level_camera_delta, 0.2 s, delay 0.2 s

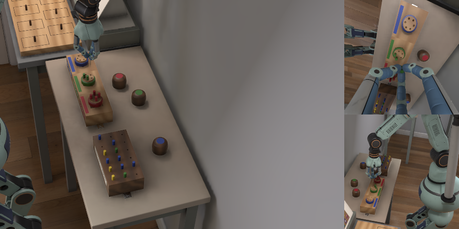R -188 1251 1447, 0 100 -1, 99 0 14, 4, tips 0 -9 146, 9 5 146, -9 5 146. Base. Camera 1427, 5 72 69, 100 -7 0

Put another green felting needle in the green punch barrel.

R498501505501500500496t500507497i490495494m509495495 B500500500
